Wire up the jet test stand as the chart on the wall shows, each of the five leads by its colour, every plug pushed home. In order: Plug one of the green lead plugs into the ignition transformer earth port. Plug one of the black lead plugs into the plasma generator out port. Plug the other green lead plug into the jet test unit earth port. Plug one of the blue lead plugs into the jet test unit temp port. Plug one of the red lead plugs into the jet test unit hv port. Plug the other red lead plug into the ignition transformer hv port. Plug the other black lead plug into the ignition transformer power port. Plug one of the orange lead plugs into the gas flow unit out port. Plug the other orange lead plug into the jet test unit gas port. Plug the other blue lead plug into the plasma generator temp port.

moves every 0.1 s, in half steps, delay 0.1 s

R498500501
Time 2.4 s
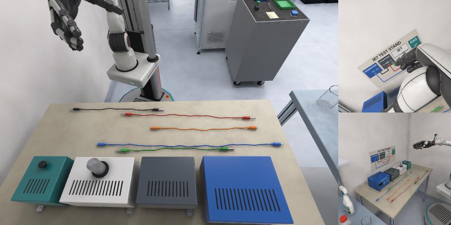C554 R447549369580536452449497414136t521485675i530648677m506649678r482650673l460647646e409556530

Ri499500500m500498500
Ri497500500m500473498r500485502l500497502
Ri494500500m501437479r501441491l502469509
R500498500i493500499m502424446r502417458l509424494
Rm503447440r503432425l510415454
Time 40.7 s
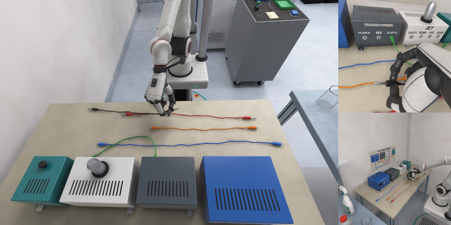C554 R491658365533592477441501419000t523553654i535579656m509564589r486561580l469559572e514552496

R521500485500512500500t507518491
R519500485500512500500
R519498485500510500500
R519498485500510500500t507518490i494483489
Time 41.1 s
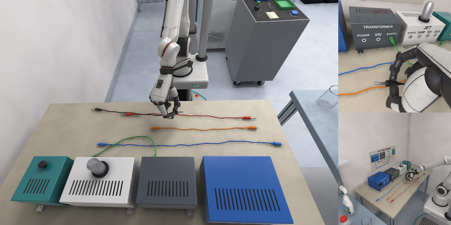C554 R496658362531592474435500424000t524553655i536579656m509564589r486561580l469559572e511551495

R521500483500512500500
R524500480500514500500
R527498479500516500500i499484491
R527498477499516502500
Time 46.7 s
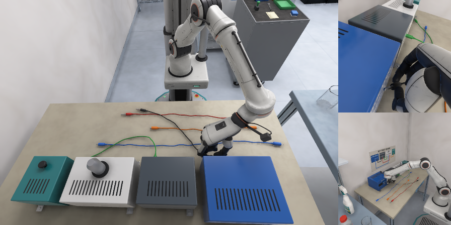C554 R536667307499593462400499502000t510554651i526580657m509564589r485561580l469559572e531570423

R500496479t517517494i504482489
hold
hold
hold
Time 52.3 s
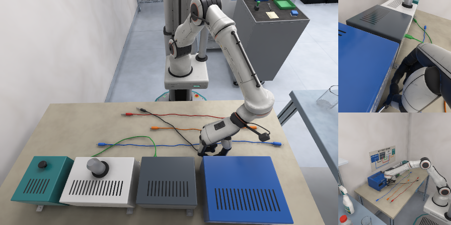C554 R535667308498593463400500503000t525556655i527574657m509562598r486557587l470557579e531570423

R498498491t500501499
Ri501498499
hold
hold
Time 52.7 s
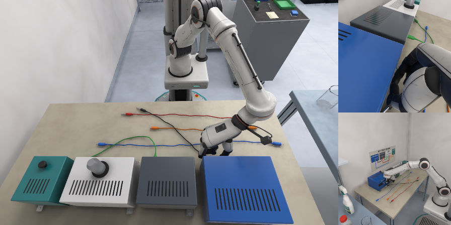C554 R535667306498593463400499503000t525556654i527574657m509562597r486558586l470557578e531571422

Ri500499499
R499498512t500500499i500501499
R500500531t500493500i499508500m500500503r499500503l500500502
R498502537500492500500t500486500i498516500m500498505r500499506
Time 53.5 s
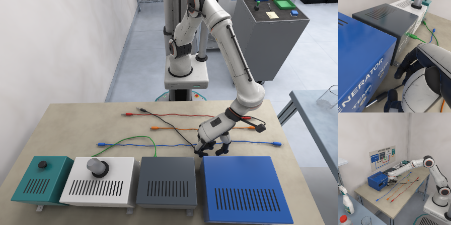C554 R535670314507593463402500481016t524540655i524593657m509561604r486557594l469556582e526563432

R496508513500468500500l501500502
R497504510500478500500m500500501
Rl501499501
R499498504500498500500t500501500
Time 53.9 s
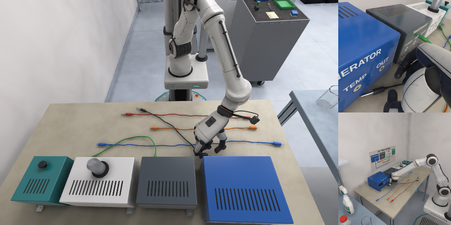C554 R535671316513593465406500466016t524540654i524594657m509561605r486557594l470556584e523560436

Rl500499501
hold
R504506495
R513520483499504498500
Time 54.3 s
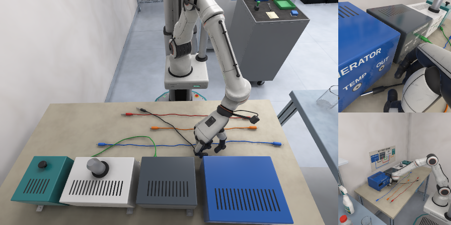C554 R536672315513593465406500465015t524541654i524594657m509561605r486557594l469555585e524560436

R516532482499506498500
R509532490500506500500
R505522504
R510508515
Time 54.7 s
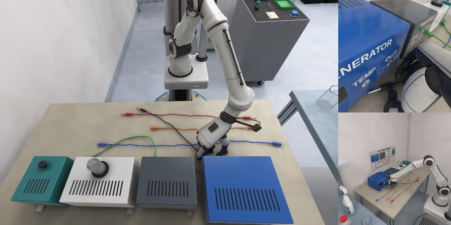C554 R538679313512593465405500469015t524541654i524594657m509561605r486557594l469555585e527564430

R517498530498496499500
R523496542498488499500i500499500
R526498549500480500500
R528498549500474500500
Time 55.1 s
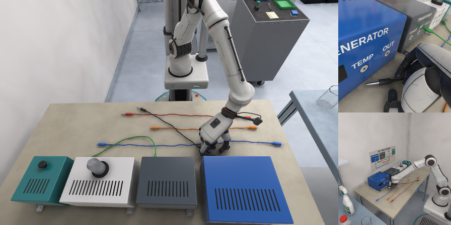C554 R544678321515592465408500461015t524541654i524593657m509561605r486557594l469555585e527560436

R522498546500470500500
R514498539502468499500
R505492526502466499500
R497480512501464498500
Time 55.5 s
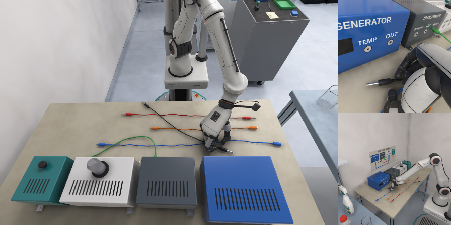C554 R548678329522593470420500440015t524541654i524593657m509561605r486557594l469555585e522556445

R493470502501464498500
R494468500501464498500
R498472499500462500500
R504478501500462500500
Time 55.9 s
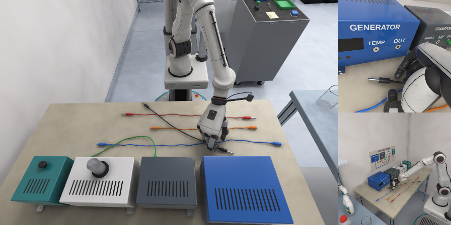C554 R548672329530593477440500420015t524541654i524593657m509561605r486557594l469555585e516553451

R506486502501470498500
R503494503
hold
hold
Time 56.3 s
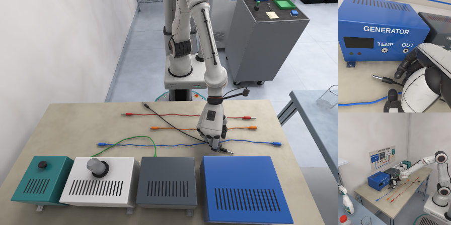C554 R549671330533593482451500413015t524541654i524593657m509561605r486557594l469555585e515552453

R498498501500500500500
hold
hold
R502504492502500507500i500499499
R505510483506500514500t501504499i501495498m500500498r500500498l501501498
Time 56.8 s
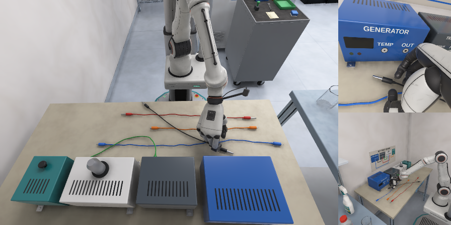C554 R549671330532593482451500413015t524541654i524593657m509561605r486557594l469555585e515553452

R507514475510500522500t501500500i500499499m500501500r500501500l501500500
R506516473514500525500t501505499i501495499m500500498r500501498l501500498
R507518477511500520500t500500501i500500501m500500502r500500501l500500501
R504520485506498514500t500502500i500498500m500500501r500499500l500501500
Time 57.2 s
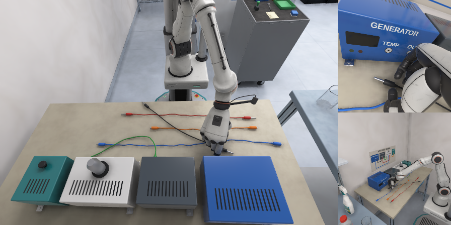C554 R550675324517598490451500413010t525544654i525590655m509561603r486558592l470555583e520556442

R502518494502498507500t499498501i499501501r500500501l500500501
R501516498m500501501r500500501
R498510501
R498502501
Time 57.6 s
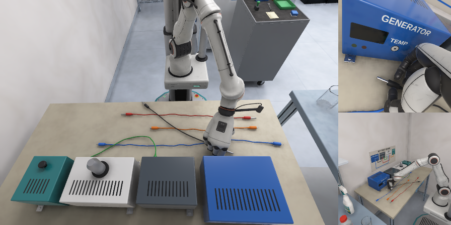C554 R550679323513599493452500412012t524543654i525591656m509562605r486557594l470556584e522558439

hold
hold
Rt500505500i500495500
hold
hold
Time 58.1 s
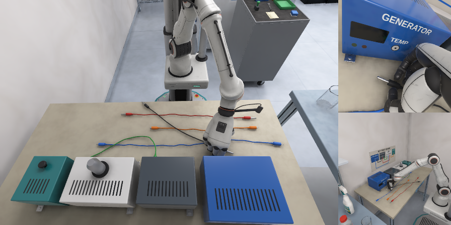C554 R550679323513599492452500412007t524547654i525587656m509562605r486557594l470556584e522558439

Rt500502500i500495500
hold
Rt500502500i500495500
Rt500503500i501495500
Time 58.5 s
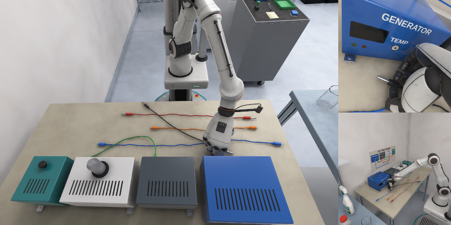C554 R550679323513599492452500412002t524549654i525583657m509562605r486557594l470556584e522558439

Ri500499500
Rt500500499i500499499m500500499r500500499
Rt500501499i500498499m500500495r500500496l500501497
Ri500498499l501500496
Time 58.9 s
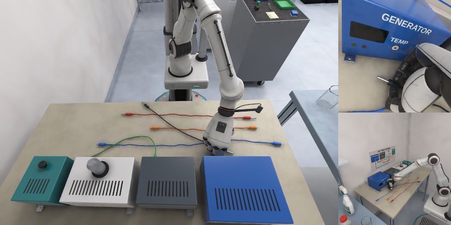C554 R550679323513599492452500412002t524549654i526582656m509562604r486557592l470556583e522558439

Rt501503499i501497499m500500495r500500496l501501496
R498500501496500493500m500500496r500500496l501501497
R496500501487500480500m500500496r500500496l500501497
R495500503485500473500m500500496r500501497l500501497
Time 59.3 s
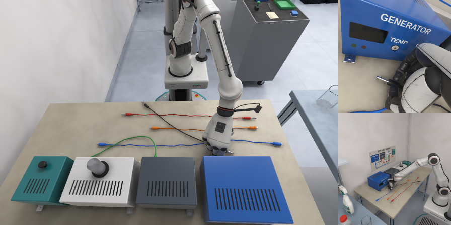C554 R550679322519597488452499412001t525549654i526581656m509562597r486557587l470557579e521557440

R495500503486500475500
R498500501489500480500t500502500r499502498
R498500501491502481500
R499496502494502486500
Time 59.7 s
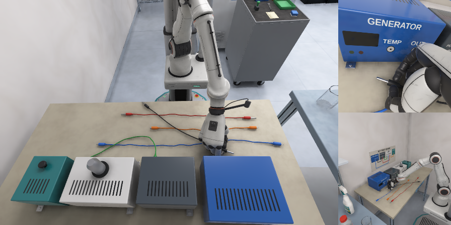C554 R551679322535592480451500413001t525550654i526581656m509562595r486559585l470558577e518556442

R499490504496500493500
R499488502
hold
hold
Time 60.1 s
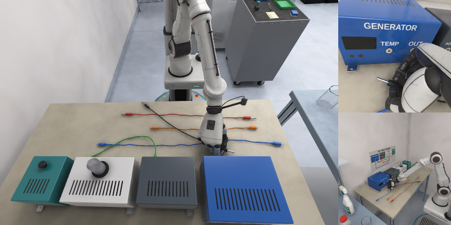C554 R551678322538590479452500413001t525549654i526581656m509562595r486559585l469558577e517555443

hold
R499494502
R498478501500506500500t501507497i501493497
R498464501499512502500t502514494i502488494
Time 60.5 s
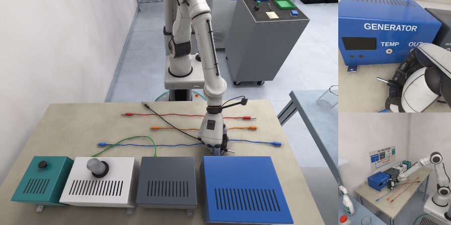C554 R551676322537590478450500413001t525550654i526581656m509562595r486559585l469558577e517555444

R495458505501522502500t502519491i503483491m500501498r500501498l500500498
R492458506501532502500m500501497r500501497l500501497
R492462506502536501500m500501496r500501497
R490462506501538502500m500501497r500501497l500501498
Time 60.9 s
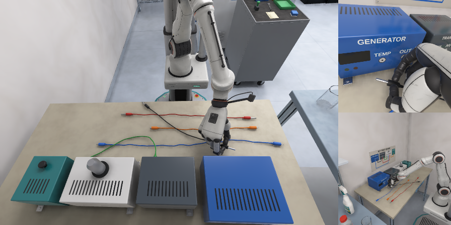C554 R549667323531590471433500426000t524551654i529580656m509563592r486560582l469559574e518554449

R486464504501538502500m500501498r500502498
R484464504501538502500t504517492
R481470503504536501500
R476472504504536501500
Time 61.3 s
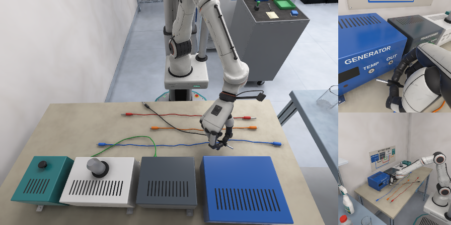C554 R546660323521591465415500448000t524551654i529580656m509564590r486561580l469559573e520554449

R470480504503538503500
R468492503501538502500
R468508501502538501500
R470516502502536501500
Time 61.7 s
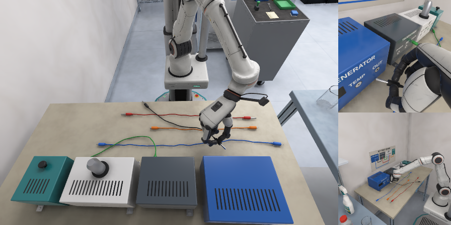C554 R539658323511592462404500474000t524551654i529580656m509564590r486561580l469559573e522556445

R477526500501538502500
R487532496501536502500
R494534492502528501500
R496528491502518501500
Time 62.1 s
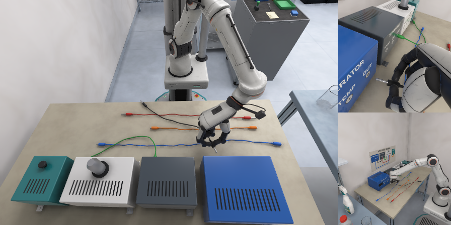C554 R536665322501592462400500499000t524551654i529580656m509564590r486561580l469559573e527561435

R498516493502510501500
hold
R498498501t504518491m500500499r499500499l501500499
hold
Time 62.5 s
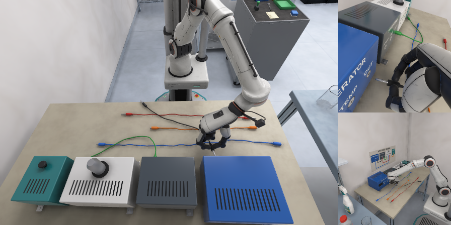C554 R535667321499593463400500503000t524551654i529580656m509564590r486561580l469559573e529563432

hold
hold
R497496497506506500500
R498496491513514499500
R497498487516518501500
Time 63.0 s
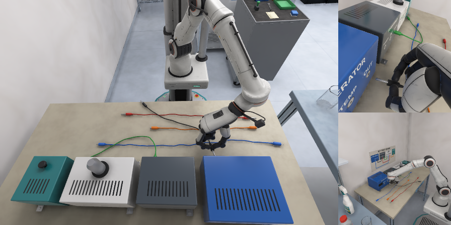C554 R535667321498594466400500506000t525552654i529580656m509564589r485561579l469559572e530565429

R497500487519520499500
R497498487517518499500
R499498489513514499500
R499498496506506500500t505518491
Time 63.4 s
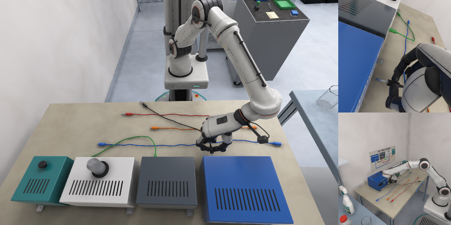C554 R535667318494598479402498520000t525552654i529580656m509564589r485561579l469559572e533574419

hold
hold
hold
R497498497500498500500
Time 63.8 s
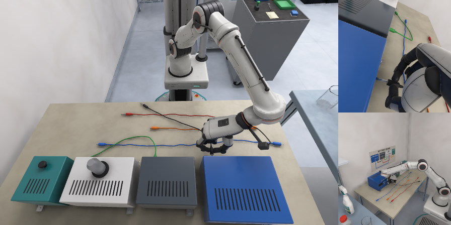C554 R535667318494598481402498521000t526551654i529580656m509564589r485561579l469559572e533574419

R494498490
R496498484501498498500
R498498485
R498498485
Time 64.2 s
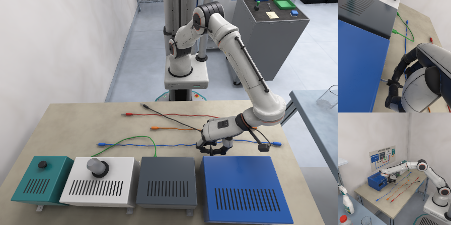C554 R535667315495598481402498520000t525551654i529580656m509564589r485561579l469559572e533576417

R498498485
hold
hold
hold
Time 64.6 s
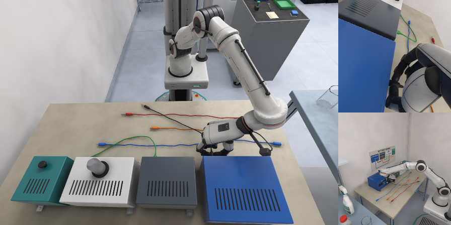C554 R535667313495598481402498520000t525552654i529580656m509564589r485561579l469559572e533577415

R497498495491492502500
R498498493481484501500
R499498498475478499500
R501496498475478499500
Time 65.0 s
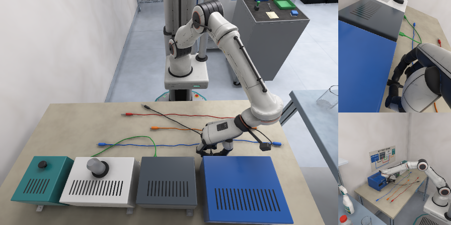C554 R534668312497595470401500510000t526552654i528580656m509564589r485561579l469559572e531571421

R501496488484486499500
R502496480492494500500
R499494473
R499496468t501517492i501483491
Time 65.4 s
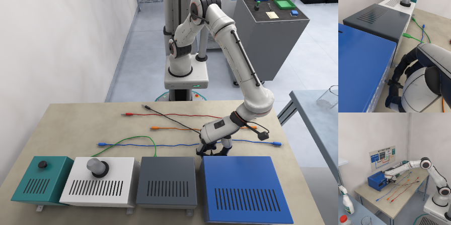C554 R535667309499593462400500504000t526552654i528580656m509564589r485561579l469559572e530569424

R500498477
hold
R501498490
hold
R500498492
R498498499
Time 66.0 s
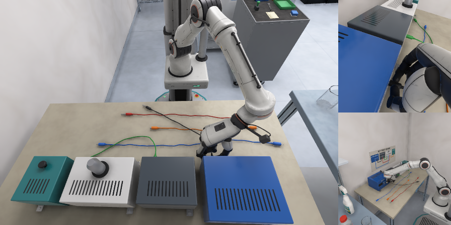C554 R535667307499592462400500504000t522552654i526580656m509564589r485561579l469559572e531570422

R498498506
R498500506
hold
hold
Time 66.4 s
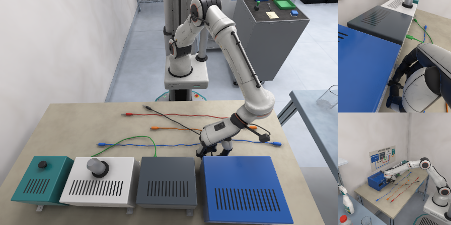C554 R534667308499592462400500504000t523552654i526580656m509564589r485561579l469559572e530570423

Rt501509496i501491496
R499498502t499500500i500499500l500500501
R498498499t500499500i500501500l500500501
Rt500499500i500501500l501500500
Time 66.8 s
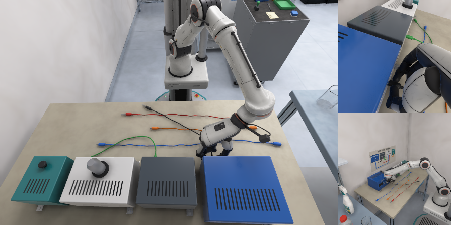C554 R534667307499593462400500504002t523550655i526582657m509564589r485561579l468559573e530570423

Rt500498499i500501499l501500499
R499494504t500497500i500502500
R499478512t501493501i499507500m500498506r501497504l501498503
R493462519t501496500i499507500m500497510r500497509l501497508
R460464518500502500500t501498500i499504500m500497511r500497509l501498505
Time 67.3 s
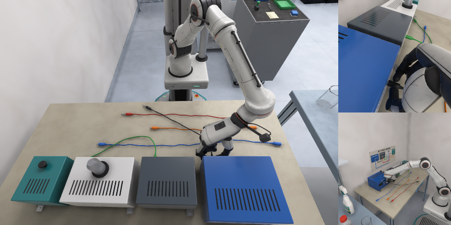C554 R535664309499593462400500504008t523545655i525587657m509563593r486559582l469558574e529567426

R421476513500506500500m500500509r500499503l500499503
R399488511501508498500i500499500m500501506r500500503l501500502
R391494511500508500500m500500503r500500503
R388498512500506500500m500500502l501500502
